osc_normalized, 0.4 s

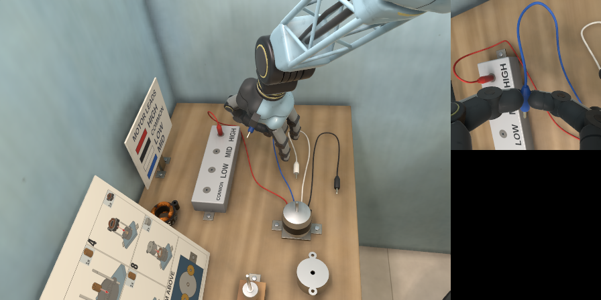R 861 40 98, 39 -19 -90, -92 -11 -38, 4, tips 0 -15 157, 30 97 175, 0 12 159, -30 98 175. Camera 522 577 725, 43 -52 -74, -85 -50 -13

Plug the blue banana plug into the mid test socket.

[0.039, 0.034, 0.061, -0.150, -0.199, 0.062, 1.00, 0.000, 0.000, 0.000, 0.000, -0.008, 0.007, 0.000, 0.000, 0.000, 0.000, -0.008, 0.005]
